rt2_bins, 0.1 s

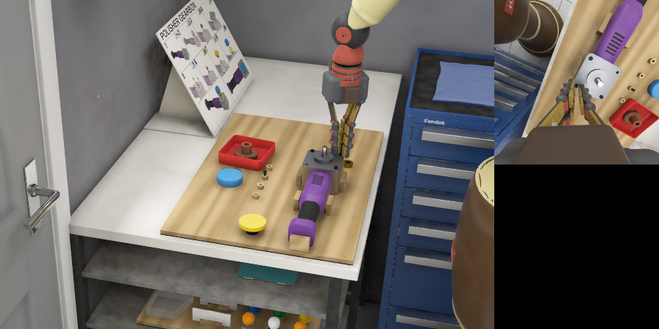R 472 -124 95, 0 0 -100, 90 43 0, 7. Base. Camera 385 1549 943, 15 -87 -48, -98 -19 2

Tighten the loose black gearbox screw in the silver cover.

0 127 127 128 128 128 86 255 128 128 128
